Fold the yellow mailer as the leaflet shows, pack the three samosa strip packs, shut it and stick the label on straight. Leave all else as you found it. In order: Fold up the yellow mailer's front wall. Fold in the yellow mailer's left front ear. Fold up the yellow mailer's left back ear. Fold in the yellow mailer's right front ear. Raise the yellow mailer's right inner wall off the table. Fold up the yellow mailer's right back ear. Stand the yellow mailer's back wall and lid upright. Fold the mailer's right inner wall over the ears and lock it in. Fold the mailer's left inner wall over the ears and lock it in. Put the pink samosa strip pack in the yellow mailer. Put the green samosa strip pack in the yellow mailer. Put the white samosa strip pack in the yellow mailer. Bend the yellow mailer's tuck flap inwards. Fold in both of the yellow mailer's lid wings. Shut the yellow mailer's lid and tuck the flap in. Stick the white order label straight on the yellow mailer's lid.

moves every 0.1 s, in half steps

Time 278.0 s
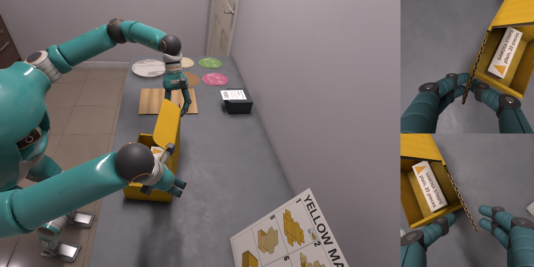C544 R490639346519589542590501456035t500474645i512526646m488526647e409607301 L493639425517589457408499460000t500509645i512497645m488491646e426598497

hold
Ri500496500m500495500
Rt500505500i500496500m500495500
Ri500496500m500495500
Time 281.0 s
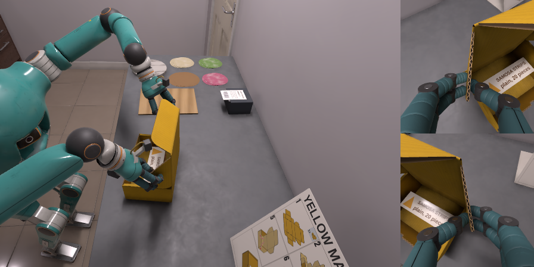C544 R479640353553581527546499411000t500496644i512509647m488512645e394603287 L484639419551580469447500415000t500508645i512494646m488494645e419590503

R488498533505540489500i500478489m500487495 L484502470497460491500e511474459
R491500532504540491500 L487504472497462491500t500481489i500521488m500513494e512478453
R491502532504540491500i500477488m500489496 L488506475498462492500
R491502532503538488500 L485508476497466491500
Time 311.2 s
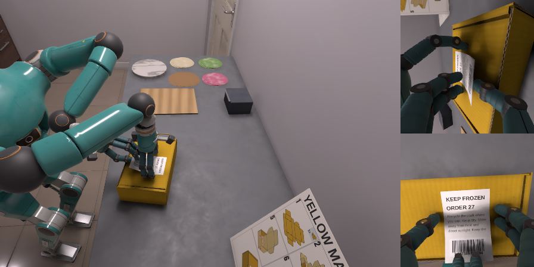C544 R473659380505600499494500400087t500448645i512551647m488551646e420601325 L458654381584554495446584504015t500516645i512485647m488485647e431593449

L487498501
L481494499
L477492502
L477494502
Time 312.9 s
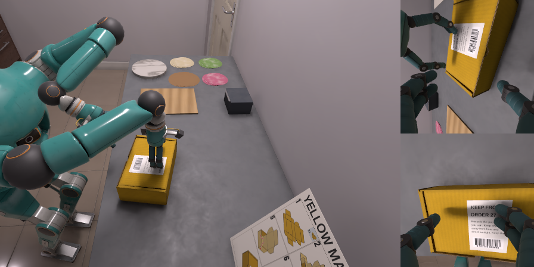C544 R479655389503598518494518402086t500448645i512551647m488550647e422603329 L445646400574567498433573487097t500557646i512444647m488444647e429586465

R513512521512500501500 L501488604482478527500
R501512510507500500500m500501499 L500486601482480527500
R488512504 L500486601482480527500e457512633
R470514502i500498500 L500490601485480526500e446512625
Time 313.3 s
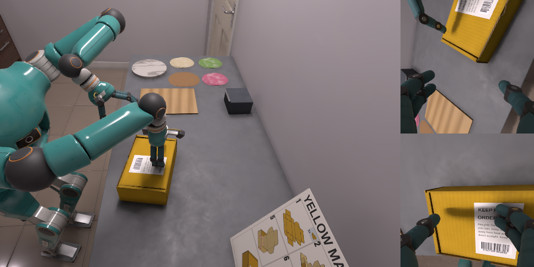C544 R479656391504598522495522403086t500448645i512552646m488551646e422605328 L444643423560580498424556466100t500559646i512442646m488442647e423588495

R455514503 L499488591486482524500
R448512502 L501490568489486517500
R447512503 L501494542493490510500
R448510502m500501501e485490468 L502498518498496506500
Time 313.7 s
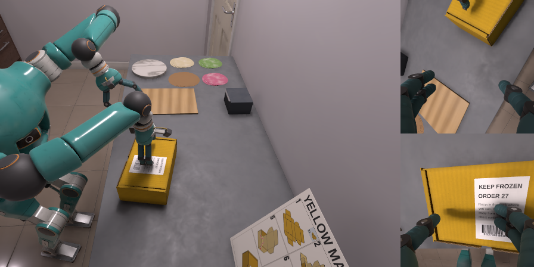C544 R468656392504598522495522403085t500449645i512550646m488551646e420603322 L444641436550586497422544456100t500559646i512442646m488442647e412592513

R448510502t500499500i500501501 L502500504
R458510508
R469508518i500502501
R482510527
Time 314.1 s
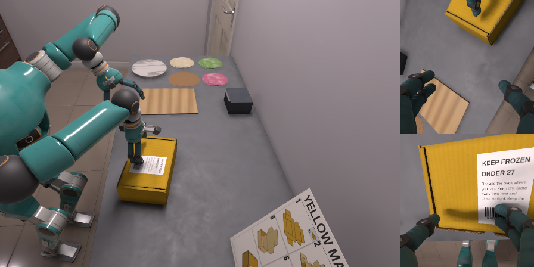C544 R461656393504598521495521402087t500448645i512551647m488552647e418601319 L444641436550587497422543456100t500559646i512442646m488442647e412592513

R496510531i500501500
R514510526i500498500
R531510516i500494501
R543508504i500493501m500499500
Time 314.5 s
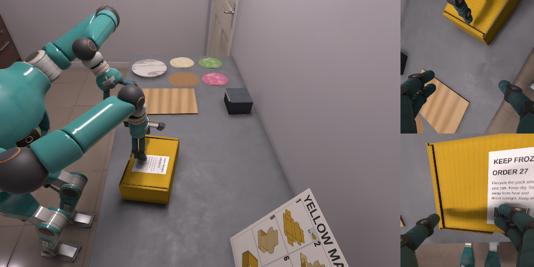C544 R463656398503598521494521402089t500448645i512556646m488551647e420601325 L444641437550587497422544456100t500559646i512442646m488442647e412592513

R547508498i500492501
R540508486i500493501
R528508473i500494501
R514508461m500502500
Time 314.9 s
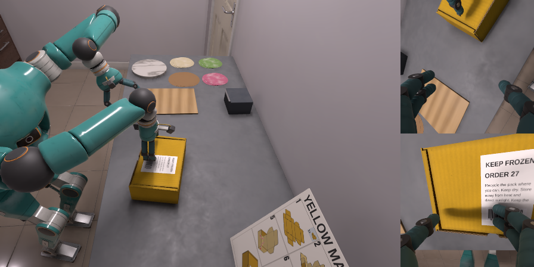C544 R472656395503598522494522403083t500448645i512546647m488548647e421603327 L444641437550587497422544456100t500559646i512442646m488442647e412592513

R503508452i500500501
R497508447i500503500m500505500
R493508450i500505500
R476508467i500506500m500506500
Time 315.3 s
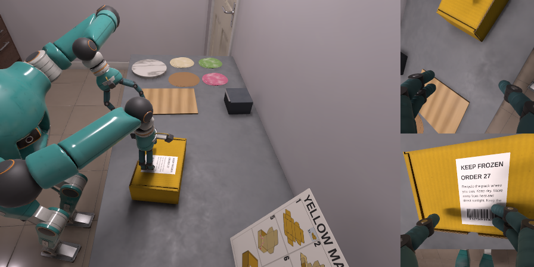C544 R471656386503597522494522403082t500447645i512546647m488548647e419604319 L444641437550587497422544456100t500559646i512442646m488442647e412592513

R461508486i500507500m500507500
R452508497i500507500e482490469
R451508498i500506499m500505499
R464508500i500505499
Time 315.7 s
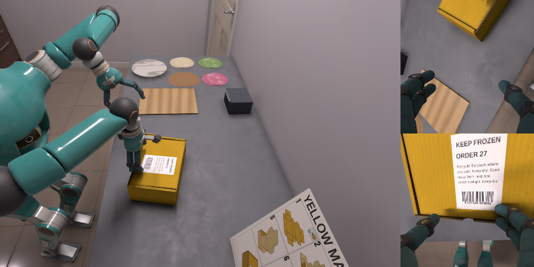C544 R461656385504598522495522403087t500448645i512551646m488553646e415602313 L444641437550587497422543456100t500559646i512442646m488442647e412592513

R478504500m500502500
R488488499i500503500m500501500 L500500500
R494472498
R498462499i500499500m500499500
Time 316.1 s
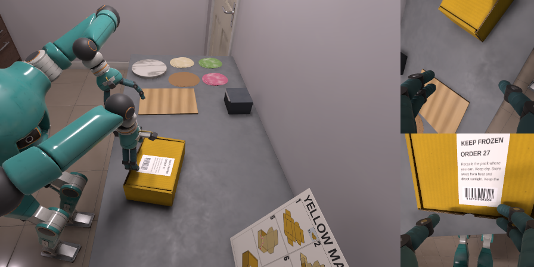C544 R459652385503597522494522403089t500448645i512554646m488554646e414601312 L444642437550587497422544456100t500559646i512442646m488442647e412592513

R500466500i500497500m500498500
R500482500m500497500
R500494500
hold
hold
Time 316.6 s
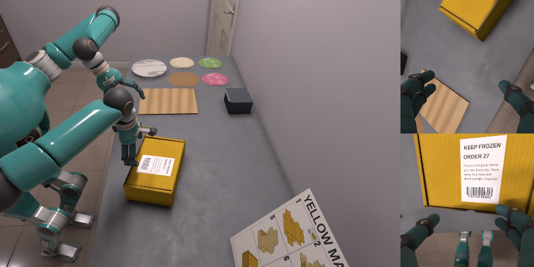C544 R459649385503597522494522403087t500448645i512551646m488551646e414599312 L444642437550587497422544456100t500559646i512442646m488442647e412592513

R515502503500502500500
R533504505
R555508511500504500500
R573510513500504500500
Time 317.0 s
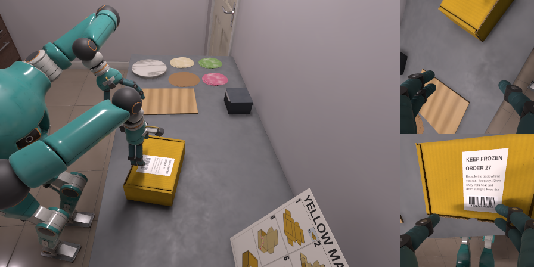C544 R466649386503597522492522403087t500448645i512551646m488551646e417600317 L444641437550587497422544456100t500559646i512442646m488442647e412592513

R582512514500504500500
R579514514500506500500
R557520512
R532526507499502497500
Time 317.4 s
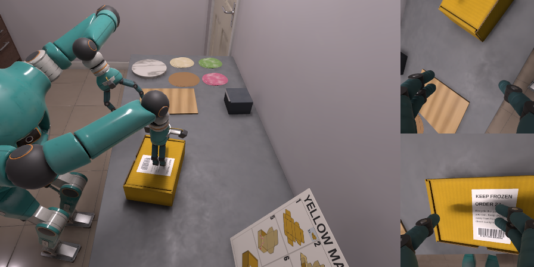C544 R482653389503597522489522403087t500448645i512551646m488551646e423605330 L444642437550587497422544456100t500559646i512442646m488442647e412592513

R513524502
R505520503
R494512513
R486512522i500499501e499492502
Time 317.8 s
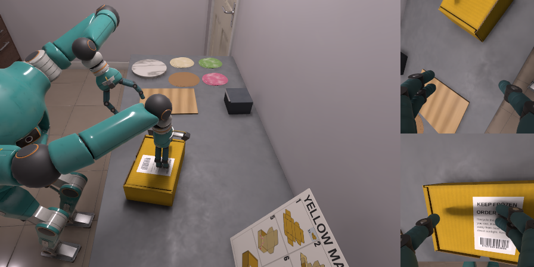C544 R484656390504598521489522403087t500448645i512552646m488552646e423606332 L444641436550587497422544456100t500559646i512442646m488442647e412592513

R479512532m500499501e499494502
R471510536m500498501
R464510529m500498501
R459510518i500497501
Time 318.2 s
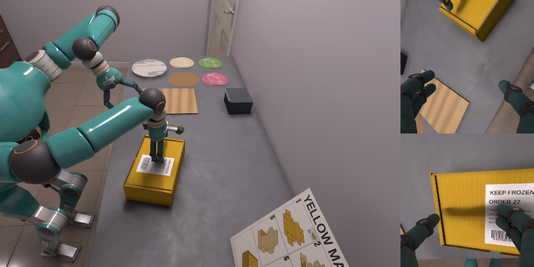C544 R479656396505598520489521403089t500448645i512553646m488553646e423604332 L444641437550587497422544456100t500559646i512442646m488442647e412592513

R455510511m500497501
R454510508i500497501
R466510504
R481508504i500499501
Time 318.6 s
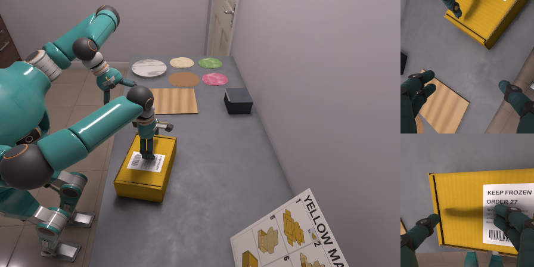C544 R470656398505598521490521403085t500448645i512549647m488549647e421602328 L444642437550587497422544456100t500559646i512442646m488442647e412592513

R492492502i500500501
R494474501
R497462501i500501500m500501500
R500466500i500501499
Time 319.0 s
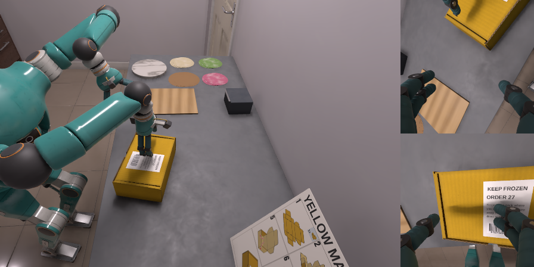C544 R469651398504598522489522403085t500448645i512550648m488550647e421600327 L444641437550587497422544456100t500559646i512442646m488442647e412592513

R500480500
Ri500501499
R500500500
hold
R497502501
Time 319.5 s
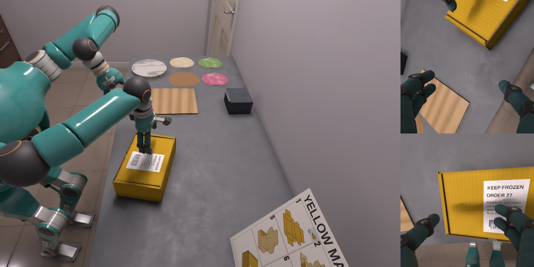C544 R469649398504597522489522403086t500448645i512551647m488550647e420599328 L444641437550587497422544456100t500559646i512442646m488442647e412592513

R483506508
R468512512
R460520514
R463526512
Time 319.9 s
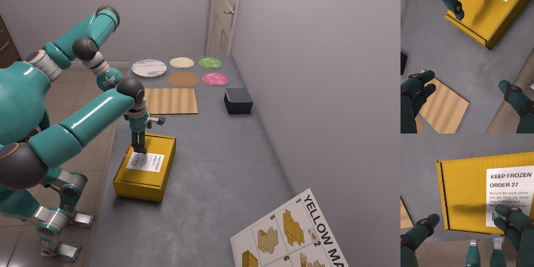C544 R463651400504597522489522403086t500448645i512551646m488550647e420599326 L444641437550587497422544456100t500559646i512442646m488442647e412592513

R478532507e498504492
R493532503e499504494
R500520500e501506498
R500510500
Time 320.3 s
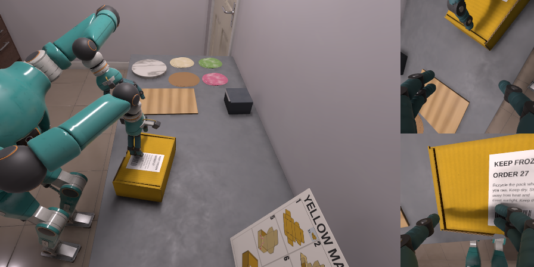C544 R460656401504597522489522403086t500448645i512551646m488550647e420600325 L444641437550587497422544456100t500559646i512442646m488442647e412592513

R500498500m500501500
R501486496
R498484477
R494494458
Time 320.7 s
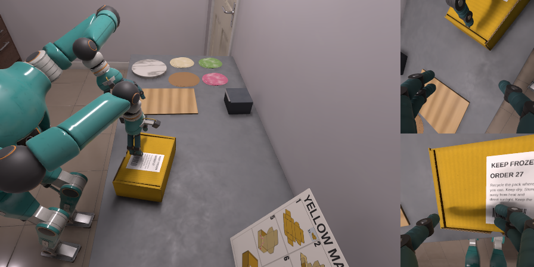C544 R460654399504598522489522403086t500448645i512551646m488551647e419599323 L444641437550587497422544456100t500559646i512442646m488442647e412592513

R496512466
R501524488
R500518500
R501510503
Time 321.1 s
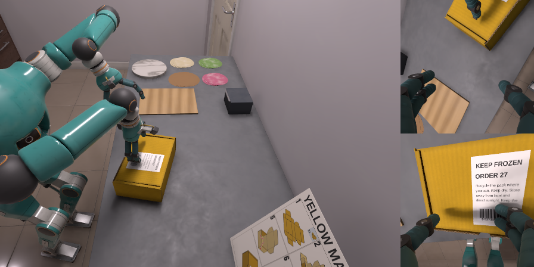C544 R459656395504598522489522403086t500448645i512551646m488551646e418601319 L444641437550587497422544456100t500559646i512442646m488442647e412592513

R501496503
R499484497i500500501
R498484477
R494494458
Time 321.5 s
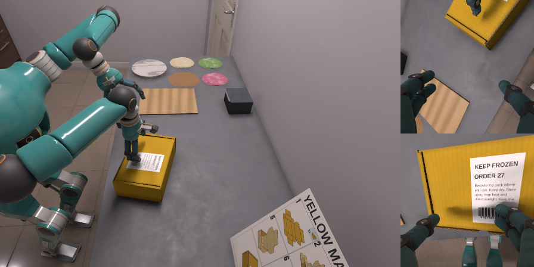C544 R459654394504598522489522403087t500448645i512551647m488551646e417600318 L444642437550587497422543456100t500559646i512442646m488442647e412592513

R496512466
R498524489
R500520500
R501510503
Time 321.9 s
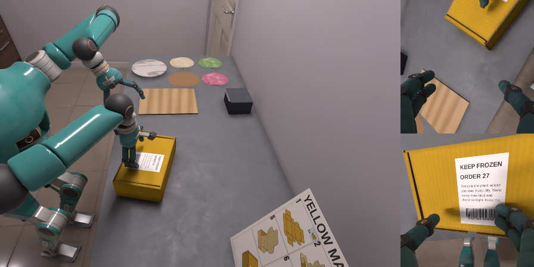C544 R459656389505598522489522403087t500448645i512551647m488551646e416601314 L444641437550587497422544456100t500559646i512442646m488442647e412592513

R502498501
R502482501
R507460500e496478507
R516448498
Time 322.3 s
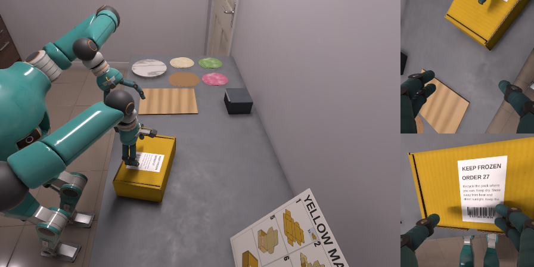C544 R459652389504598522489522403087t500448645i512551647m488551646e415599315 L444641437550587497422544456100t500559646i512442646m488442647e412592513

R523446501
R527452503
R518470502
hold
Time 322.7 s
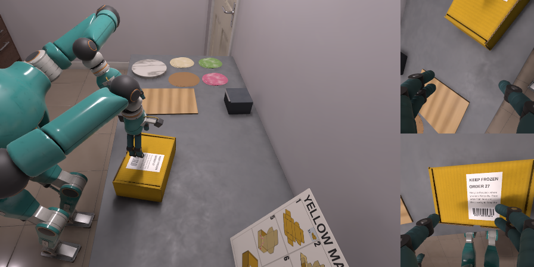C544 R464642389504597522489522403087t500448645i512551647m488551646e416596319 L444642437550587497422543456100t500559646i512442646m488442647e412592513

R500500500
hold
R501500498t500496500i500504499m500504500
R498496489498498499500t500493500i500507499m500507500
R492494473496498495500i500506500
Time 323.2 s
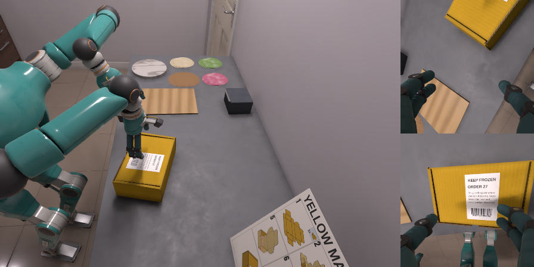C544 R464641387505598521490522403096t500443645i512555646m488556647e415595318 L444642437550587497422544456100t500559646i512442646m488442647e412592513

R486488450494496491500i500504500
R479482426492492490500
R476478414491490489500
R474478408489492488500
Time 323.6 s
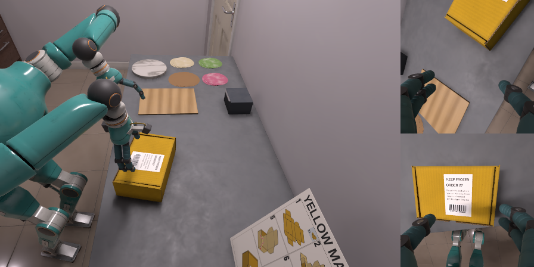C544 R460638370512598516497516401100t500441645i512558647m488558647e408594306 L444642437550587497422544456100t500559646i512442646m488442647e412592513

R476478407487492487500e443486438
R474480408487490487500
R475480411489490488500
R477482420491492489500
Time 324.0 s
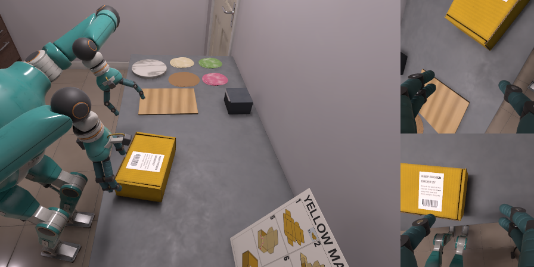C544 R454633350522597509505508400100t500441645i512558647m488558647e395593292 L444641437550587497422544456100t500559646i512442646m488442647e412592513

R484486441491494492500
R490492465
R498496484497498498500
R501500496498500499500
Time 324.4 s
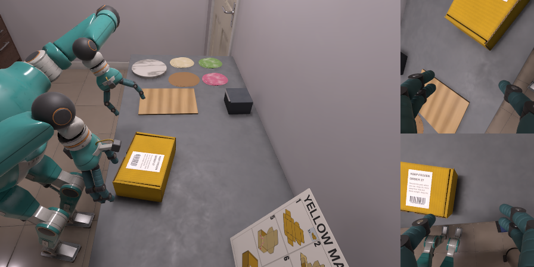C544 R453631343525597506508504400100t500441645i512558647m488558647e389593287 L444642437550587497422544456100t500559646i512442646m488442647e412592513

R500500500
hold
hold
hold
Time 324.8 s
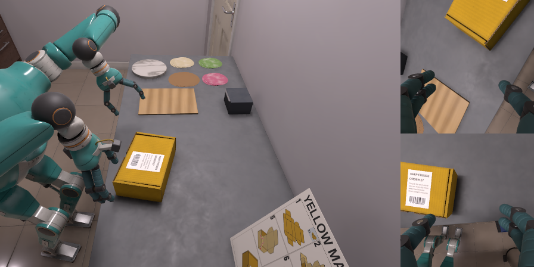C544 R453631343525597506508504400100t500441645i512558647m488558647e389593287 L444642437550587497422544456100t500559646i512442646m488442647e412592513

hold
hold
hold
hold
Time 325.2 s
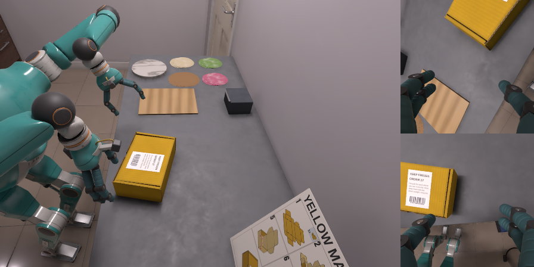C544 R453631343525597506508504400100t500441645i512558647m488558647e389593287 L444642437550587497422544456100t500559646i512442646m488442647e412592513

done
